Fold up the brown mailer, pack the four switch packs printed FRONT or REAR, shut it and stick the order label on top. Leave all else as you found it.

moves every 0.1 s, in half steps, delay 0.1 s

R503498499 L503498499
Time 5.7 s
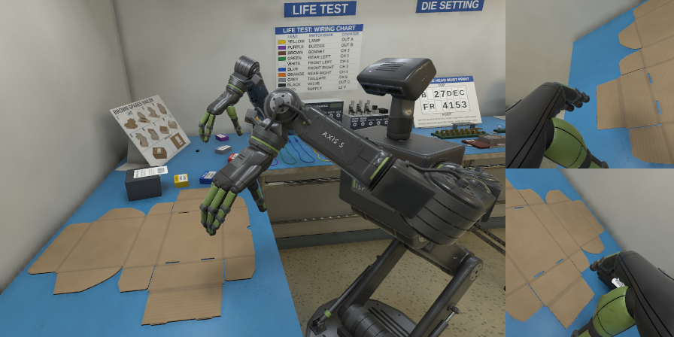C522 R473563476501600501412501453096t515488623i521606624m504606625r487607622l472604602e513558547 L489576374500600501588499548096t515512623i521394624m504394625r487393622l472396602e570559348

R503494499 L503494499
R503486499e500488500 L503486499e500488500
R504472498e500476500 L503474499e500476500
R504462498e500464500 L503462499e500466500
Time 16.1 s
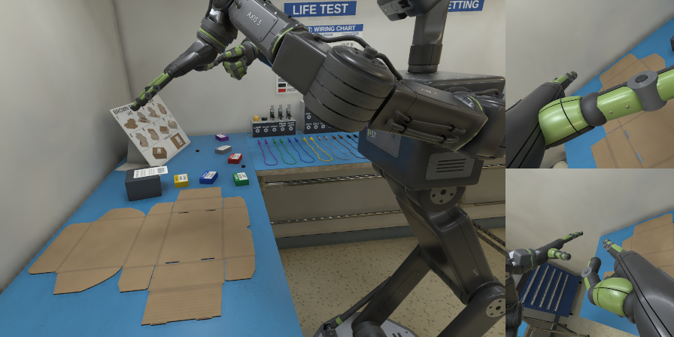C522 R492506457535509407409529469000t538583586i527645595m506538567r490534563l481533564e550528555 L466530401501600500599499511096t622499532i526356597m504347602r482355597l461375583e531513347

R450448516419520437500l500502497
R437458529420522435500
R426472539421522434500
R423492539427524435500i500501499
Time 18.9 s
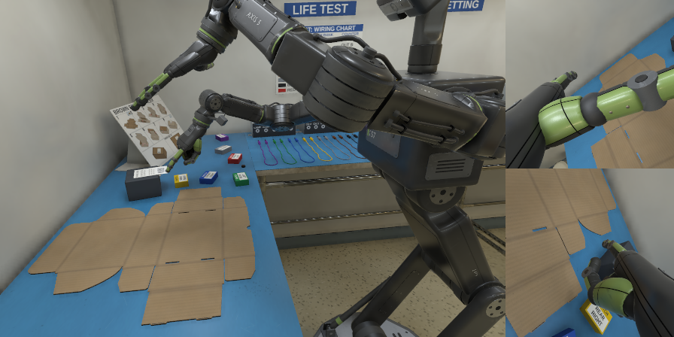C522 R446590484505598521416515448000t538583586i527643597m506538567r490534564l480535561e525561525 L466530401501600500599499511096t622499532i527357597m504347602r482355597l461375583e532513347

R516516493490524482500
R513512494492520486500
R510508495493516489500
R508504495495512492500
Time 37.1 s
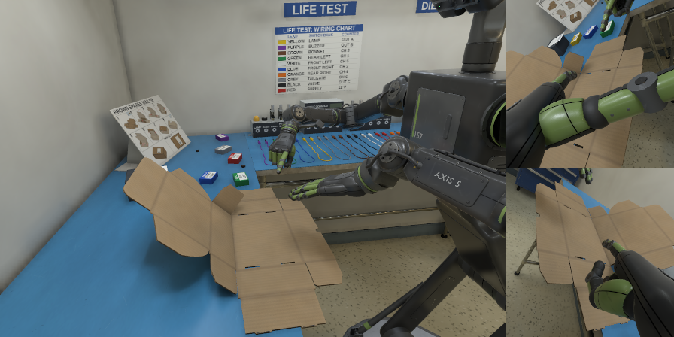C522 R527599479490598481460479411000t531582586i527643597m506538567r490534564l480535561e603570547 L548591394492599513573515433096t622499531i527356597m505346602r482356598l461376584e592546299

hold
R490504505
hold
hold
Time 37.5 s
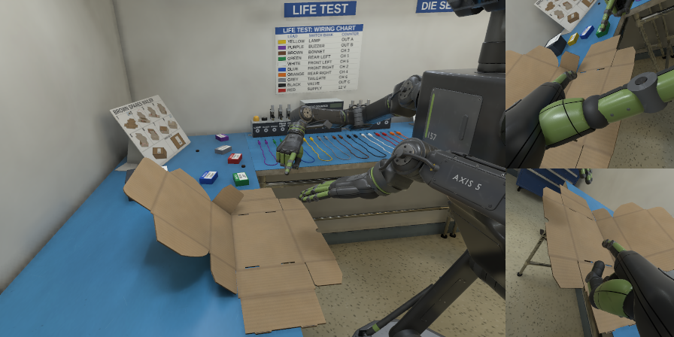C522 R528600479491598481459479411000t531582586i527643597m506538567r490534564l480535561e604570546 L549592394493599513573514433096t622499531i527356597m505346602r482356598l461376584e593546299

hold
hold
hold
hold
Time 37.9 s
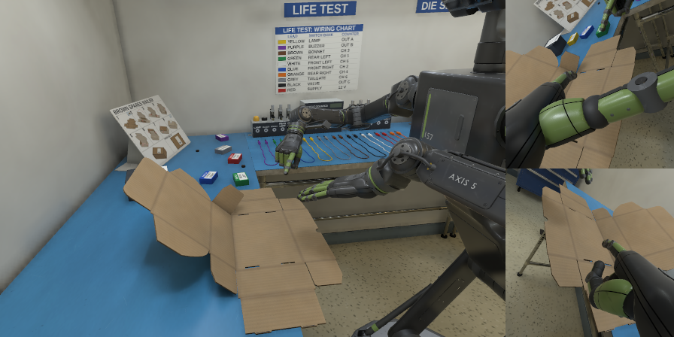C522 R528600479491598481459479411000t531582586i527643597m506538567r490534564l480535561e604570547 L549592394493599513573514433096t622499531i527356597m505346602r482356598l461376584e593546298

hold
hold
Re500492504
Re498476511
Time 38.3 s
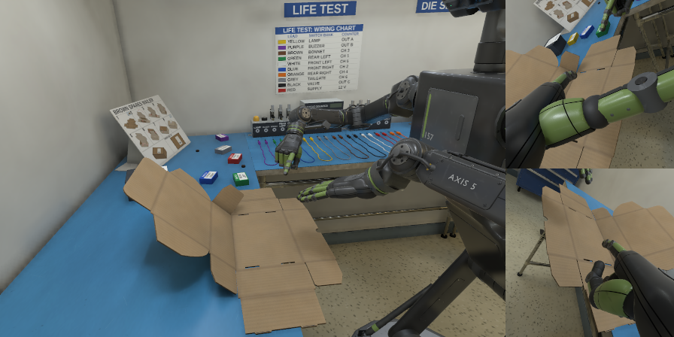C522 R528600479491598481459479411000t531582586i527643597m506538567r490534564l480535561e604570546 L549592394493599513573514433096t622499531i527356597m505346602r482356598l461375584e593546299

Re496464514
Re496462514
Rt500498504i499497503m500500503r500499503l501499502e495464511 Lt500501503i500502503m500504504r501504504l501501501
R503500483498510503500t494458534i495458526m499514541r498514541l499505530 L476504504498508499500t488512536i496526523m499539522r505531522l511520519
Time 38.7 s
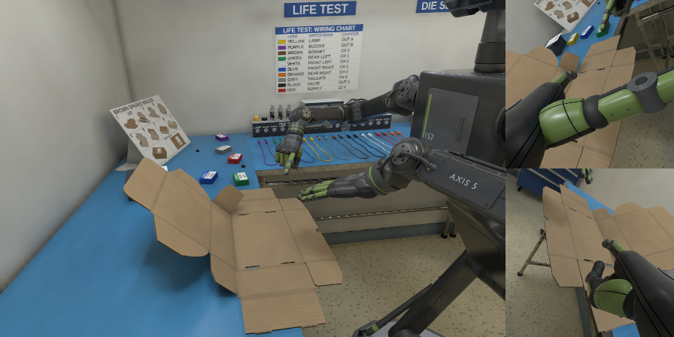C522 R528600479491598481459479411000t531582586i527643597m506538567r490534564l480535561e604563549 L549592394493599513573514433096t622499531i527356597m505346602r482356598l461375583e593546298

R509500459493524507500t488423539i494458527m498562557r496564557l495532548 L439514511494522498500t466519562i495537527m499540522r505531521
R513502442492532509500t487420529i496475517m498562548r496567549l488565537 L408522515491532499500t437517572
R512500439491534511500t489444506i498492505m499548516r499556516l494563511 L397526518489536498500t413503556i498516508m500516503r501513505
R513500438488532511500t494472497i500499501m500521500r501522499l498538494 L394526518489538498500t427494530
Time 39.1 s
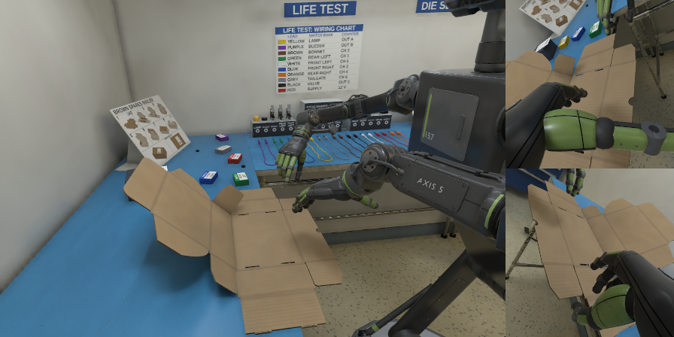C522 R529601470482596480445473421078t520507627i521607623m504593626r487593624l470581611e605561550 L534596396496600509560509421096t576519604i522392623m504386625r487387619l471397603e581546306

R516500437488532511500t497488497i500499501r501509498l503510495 L394526518489538498500
R513500438488534511500l501506496 L395526517489536498500t484496502
R512498439490536512500 L398528516489536498500t495499500
R512498439490536512500l501501500 L416536513493530500500
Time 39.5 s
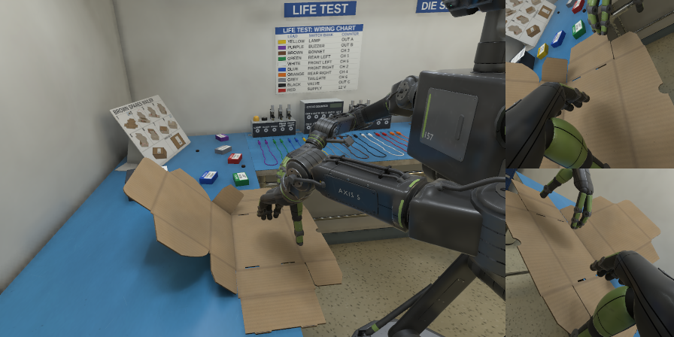C522 R532601457470592477431462438096t515489623i521605625m504606625r488607622l472602603e607579542 L511602400501600502536501407096t517513623i521394624m504394625r487393621l473399604e566549324

R511500441490536512500t500499500 L445548508494520501500
R513504442491534514500 L471554501496510502500
R515510446491532518500l500501499 L492556497e496524521
R516516456492530521500 L500538496
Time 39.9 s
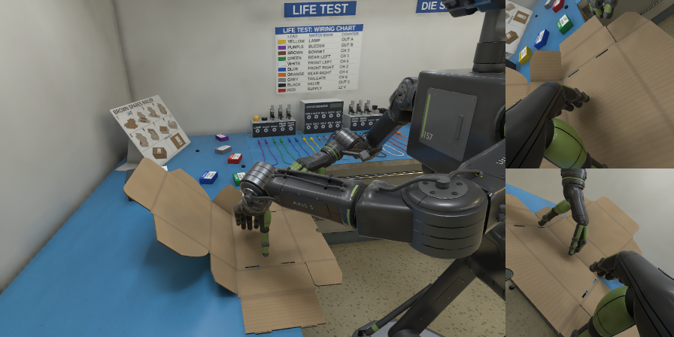C522 R533602446458588479422453458096t515488623i521604625m504606625r488607622l473603603e612598526 L500611402501600498523498403096t515512623i521394624m504394625r487393621l473399604e561554334

R516522463491528525500e584556409 L504524493
R511526471492526528500e594538415 L503522495m499499502
R509530478492524528500e598522420
R507528478494524529500e593512417
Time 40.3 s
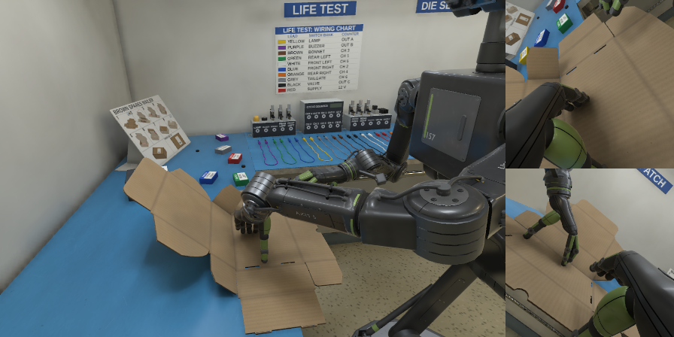C522 R536606437439578483425437479096t515488623i521604625m504606625r488607622l473601604e629610506 L500614402499600501523501403096t515512623i521394624m504393624r487393621l473399604e562556334

R499524478495522530500e573508414 Lm499500502
R483512475497520527500e527510427 Lt499500500
R459498474498520522500e468514454 Lm499500502
R456472484498516515500e437514484 Lm499500502
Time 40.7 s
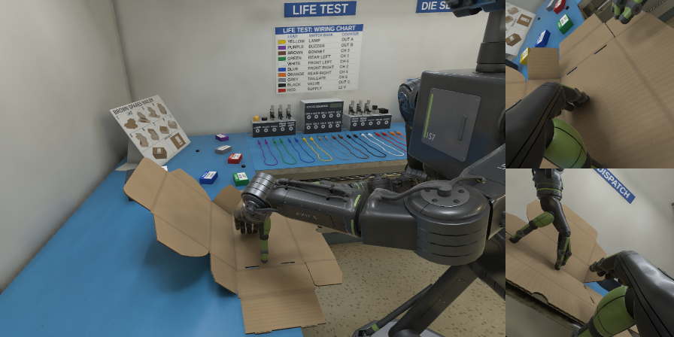C522 R535610432423563491437422493096t515488623i521604625m504606625r488607622l473601604e643613488 L500614402498600502523502403096t515512623i521394624m504393625r487393621l473399604e562556334

R474448496500510504500e436510504
R482434498500508496500e431508501 Lm498500502
R472432496500512488500t501506502e416508480 L504522498
R458438495499516483500t501508503e400504463 Lt500499499
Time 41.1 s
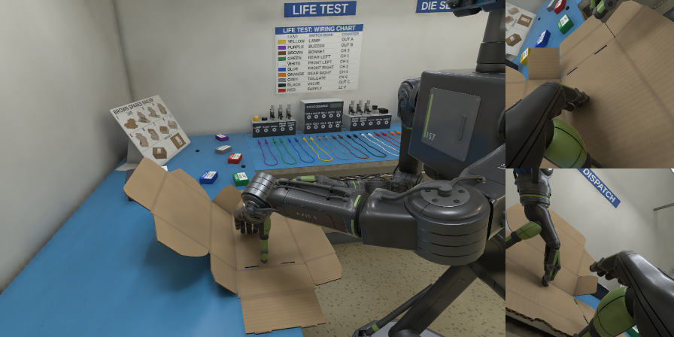C522 R529601429419559498441419499096t514482621i521604625m504606625r488607622l473601604e630615487 L500614402498600502523502403096t515512623i521394624m504394625r487393621l473399604e562556334

R447448495499516483500t503509504e388496460
R438458497498514485500t504510504e387486469 Lt500498500
R433470501499512487500t505509503e391476486 Lt500499502
R430484506500506493500e402470509 Lm498499502
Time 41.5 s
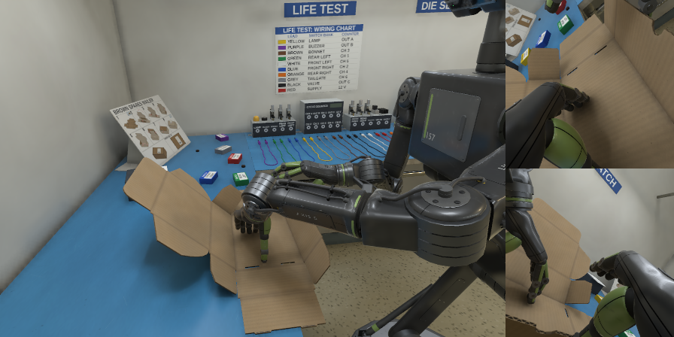C522 R519591429427568507432427507096t512485622i521604625m504606625r488607622l473601604e608614480 L500614402498600502523503403096t515511622i521394624m504394625r487393621l473398604e562556334

R429498515500500496500t505508503e430474525 Lt500500501
R432512518499492497500t504509503e458482533 Lt500502499
R436522519500486500500e475486539 Lt500504499
R452522517499488502500e485490535 Lm502502501
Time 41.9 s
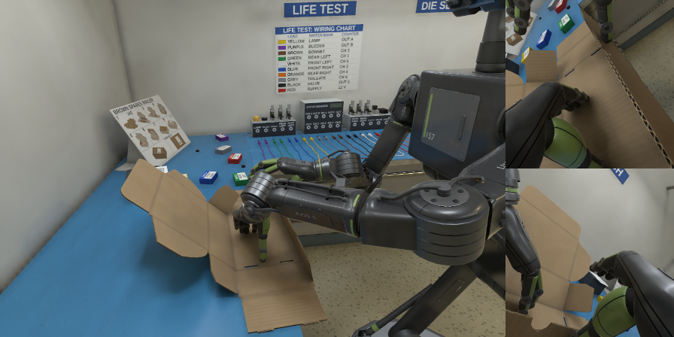C522 R505590430430571507429430507096t517487623i521604625m504606625r488607622l473601604e593609483 L499614402498600502524502403096t515510624i521394624m501392626r487393621l473398604e562555334

R475510513t498507502 Lt500502499
R502502520501490498500t497506501 Lm503503501
R524494537502476497500t496505501 Lt501502499m504504501
R538492552502468494500
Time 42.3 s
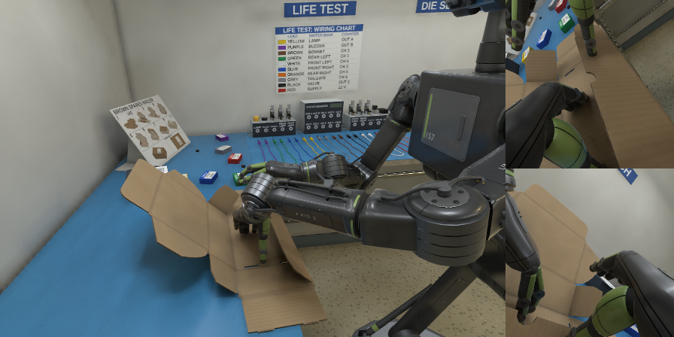C522 R500593432430572501429430502096t519491624i521604625m504606625r488607622l473601604e591608489 L499614402498600502524502403096t515513623i521394624m501391625r487393621l473398604e562556334

R541494559503470492500t496500500 Lm504505502
R538504559501480491500t497499499 Lm505506502
R531514555501492491500t497498499e529474575 Lt500499500
R522522554502500489500 Lm505506502
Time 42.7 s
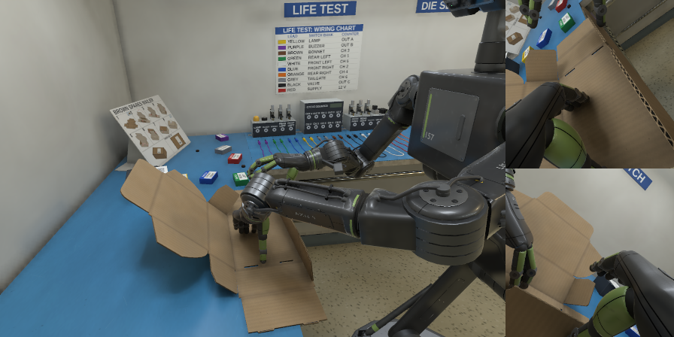C522 R508593443435575489426434488096t515492624i521604625m504606625r488607622l473601604e596603510 L499614402498600502524502403096t515514622i521394624m502392625r487393621l473398603e562556334

R510526556502504489500t498498499 Lt500497501m505506502
R495524553502506489500t501497499 Lt500497501
R479520548504506490500 Lt500495501m505507502
R465506525502504494500 Lt500495501m506507502
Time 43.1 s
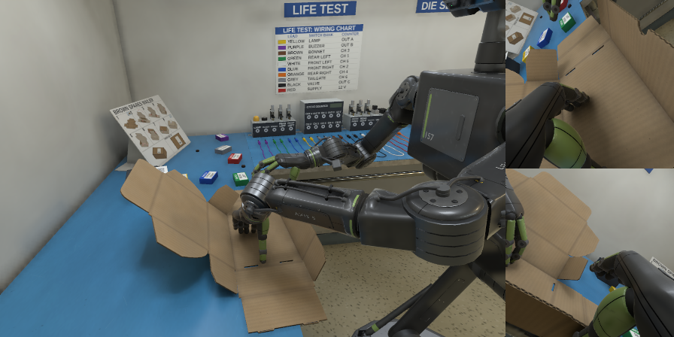C522 R509599456442581491420441489096t514489623i521604625m504606625r488607622l473602604e601598522 L499614402498600502525502403096t516513622i521394624m503392625r487393621l472398603e562556334

R452488493500502496500t501499500 Lt500495501m506508502
R453482466502500494500 Lt500495501
R458482450503500492500 Lt500496501m505508503
R472488440502500489500t502502501 Lt500497501
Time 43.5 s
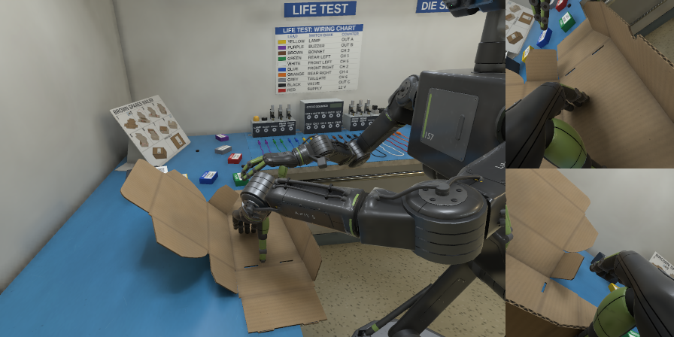C522 R501598455445583493418444489096t514486622i521604625m504606625r488607622l473602604e593598517 L499614402498600501525502403096t515510623i521394624m505393624r487393621l472398603e562555334

R485496434501500487500t503503501e446500443 Lm502507503
R499502431501500484500
R510512435503500481500t503502501
R514512452502500485500t503500500 Lm501507502
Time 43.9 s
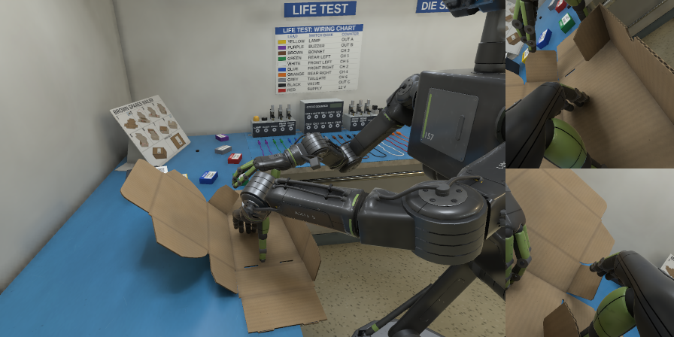C522 R497598440455589494412454488096t514489623i521604625m504606625r488607622l473602604e580598502 L499614403498600502524502403096t515509623i521394624m506393625r487393621l472397603e562555334

R508506479 Lt501499500m500507502
hold
Rt502499499
Rt502500499 Lm500507502
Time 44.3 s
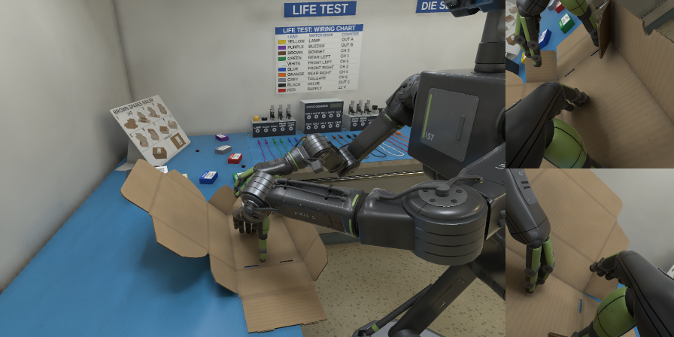C522 R499599436459591495410459488096t516490623i521604625m504606625r488607622l473602603e579598499 L499614403498600502524502403096t515509623i521394624m506393625r487393621l472397603e562555334

Rt501502500
Rt503502501 Lm500507502
R497500501t503502501 Lm499507502
Rt501501501 Lt502499500
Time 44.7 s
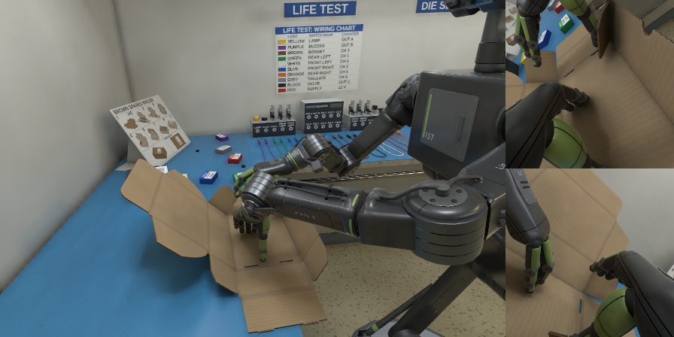C522 R499599436459591495410459488096t517492623i521604625m504606625r488607622l473602603e579598499 L499614403498600502524502403096t515509623i521394624m505393625r487393621l472397603e562556334

R500500500t499501500
Rt498500500 Lt502498501
Rt498499499l499502499
R501498506
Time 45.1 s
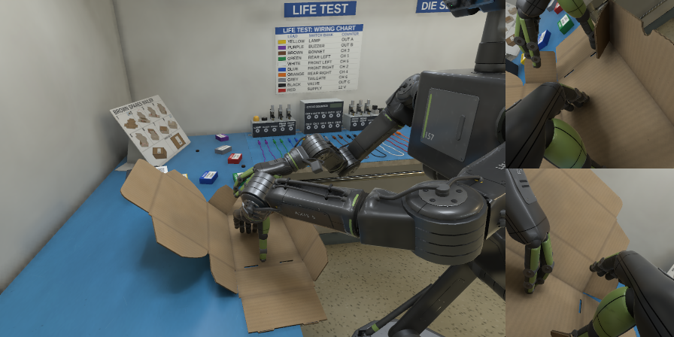C522 R498600436459591495410459488096t517494624i521604625m504606625r488607622l473602603e579598499 L499614403498600502523502403096t515509623i521394624m504394625r487393621l472397603e562556334

R509492534498500506500
R520484569499500513500 Lt502499500
R527480593497500519500
R530482599496502521500t500498500e572484600 Lt502499500
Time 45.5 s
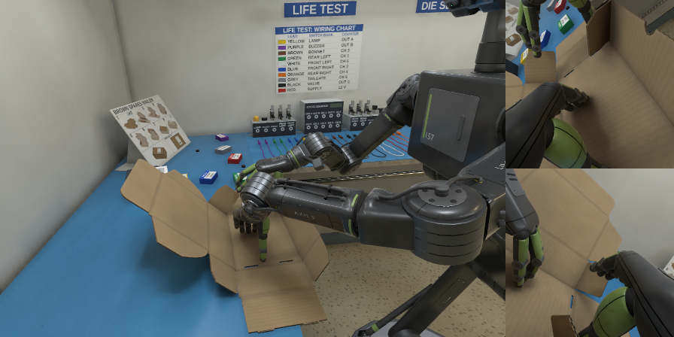C522 R500598443455589494412454488096t516493623i521604625m504606625r488607622l472604602e584598507 L499614403498600502523502403096t515509623i521394624m504394625r487393621l472397603e562555334

R540500594498502522500t499496500 Lm499507502
R549522583498500522500t499496500
R561544569497500519500
R566558556497500519500t500499500
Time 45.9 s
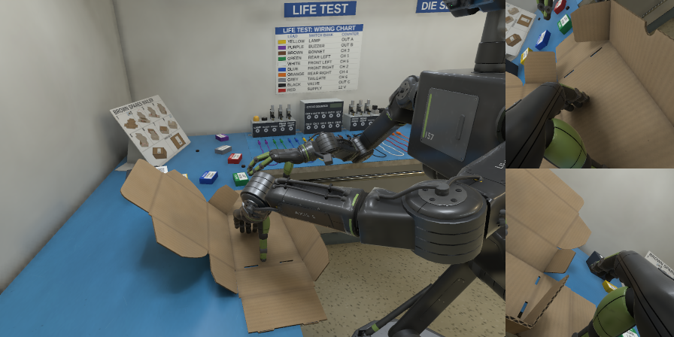C522 R509599465439579492422439490096t515488623i521604625m504606625r488607622l472604602e610595529 L499614403498600502523502403096t516509623i521394624m504394625r487393621l472397603e562556334

R568566550499500521500 Lm500506503
R564568548500500519500
R556566542498500518500
R546560536497502517500
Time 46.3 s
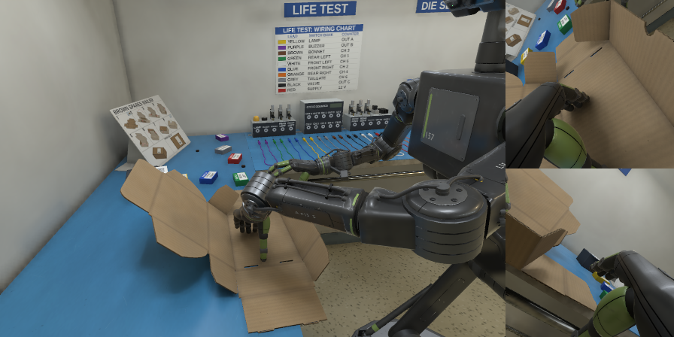C522 R523612476429569490431428491096t515488623i521604625m504606625r488607622l472604602e640598525 L499614403498600502523502403096t516509623i521394624m504394626r487393621l472397603e562556334

R536558530499502516500 Lm500506502
R519554519501500510500
R505552508501500506500 Lt500499500
R498548503500500507500
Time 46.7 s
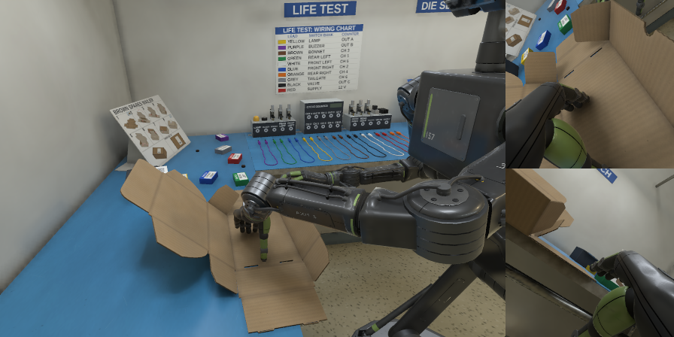C522 R529623482422562490438422492096t515488623i521604625m504606625r488607622l472604602e655606500 L499614403498600502523502403096t516509623i521394624m503394626r487393621l472397603e562556334

R491544499499500509500e475520397
R467534496499498509500e457518459
R448524496498500506500e446520499 Lm501506501
R438510494e446518518
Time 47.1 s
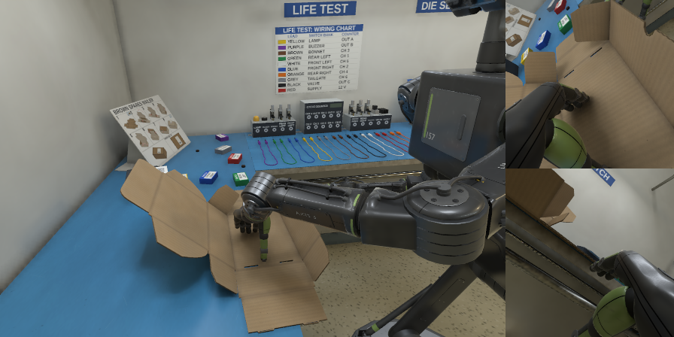C522 R526632482419557490443418492096t515488623i521604625m504606625r488607622l472604602e650611477 L499614403498600502523502403096t516508623i521394624m503393626r487393621l472397603e562556334

R445488494e460510534
R470452495502504494500
R496424495502510489500 Lt499499500
R509410489501512487500m500501500
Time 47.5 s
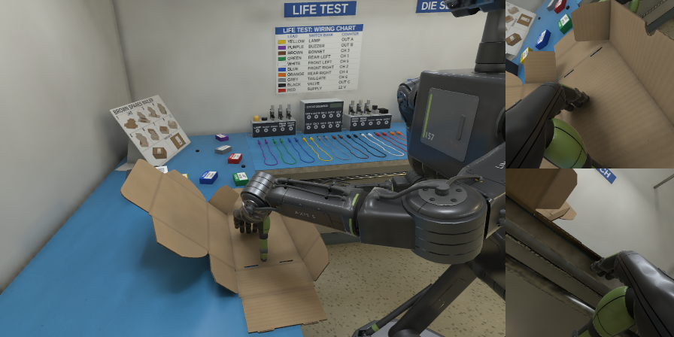C522 R516629481419558491443418493096t515488623i521604625m504606625r488607622l472604602e643613486 L499614403498600502523502403096t517509623i521394624m504394625r487393621l472397603e562555334

R512410484500514486500
R514416478499516483500
R512422470501516484500m501502500e444484547
R513428456501518487500e444510498
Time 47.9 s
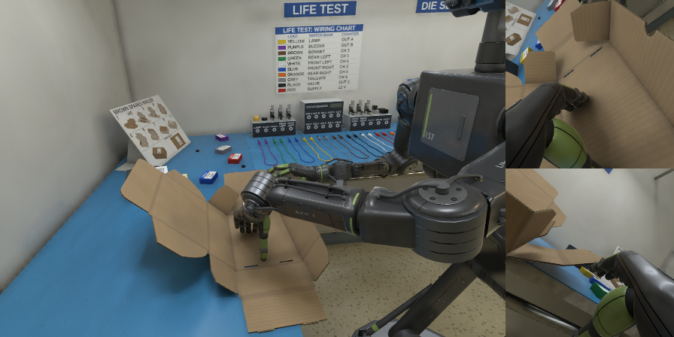C522 R518611478425566498434425500096t515488623i521603625m504606625r488607622l472604602e637605516 L499614403498600501524502403096t516509623i521394624m504394625r487393621l472397603e562556334

R514438445500520488500i500504499
R511454434500518493500m500499500 Lm501505503
R508468427501518498500i501505498 Lt499499500
R506478426500516500500e473532396
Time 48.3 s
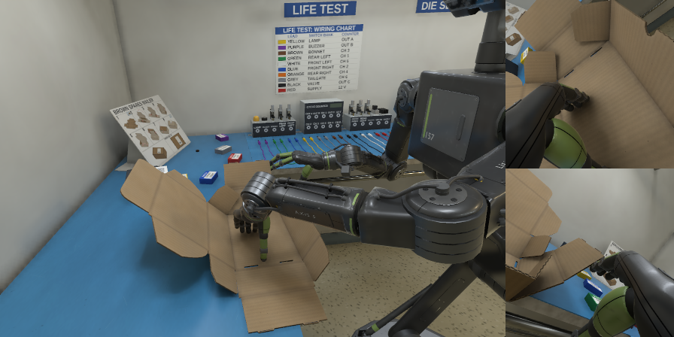C522 R522597465431572509428431510096t515488623i520605624m505607625r488607622l472604602e625612501 L499614403498600502524502403096t516509623i521394624m504394625r487393621l472397603e562556334

R506484426500514500500e463520420 Lm500505502
R504492429500512500500e451508446
R494494442500510496500i502501500e435500464
R467490465499504487500i502500500e409490483
